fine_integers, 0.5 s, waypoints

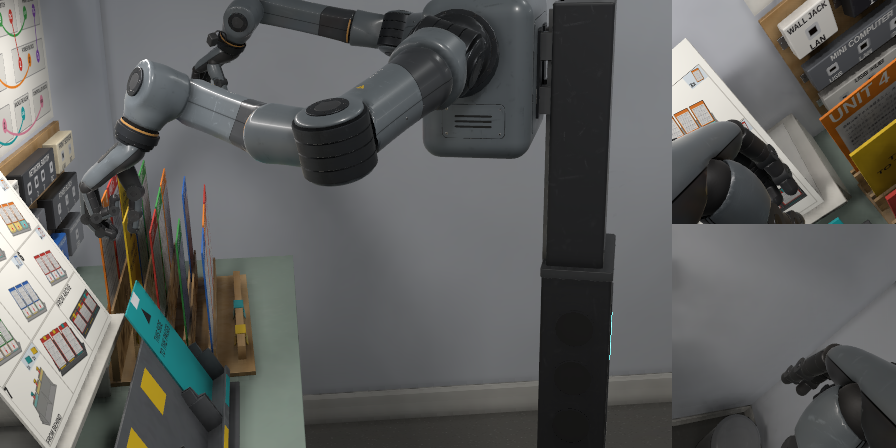R 722 -394 357, 0 0 -100, 91 -42 0, 96, tips 17 -13 122, 29 106 123, 6 107 125, -18 107 121. L 546 348 293, -14 -8 -99, -91 -38 16, 15, tips 17 -31 124, 25 -63 125, 6 -62 124, -13 -41 66. Base. Camera -176 1572 689, 29 -92 -28, -96 -29 -4
72215,-39400,35739,26438,16928,-11,9600,1685,-1271,12193,2906,10597,12349,560,10701,12461,-1797,10680,12108,54647,34848,29257,24919,-16655,-1119,1483,1704,-3116,12360,2490,-6252,12511,560,-6245,12446,-1314,-4061,6640,0,0,0

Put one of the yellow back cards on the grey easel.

72263,-39434,35685,26444,16933,-12,9600,1682,-1267,12195,2905,10594,12350,560,10697,12462,-1797,10676,12109,57650,23923,32726,27719,-18155,1698,1533,1713,-3099,12364,2531,-6333,12512,560,-6228,12442,-1334,-4059,6650,10,1,-2
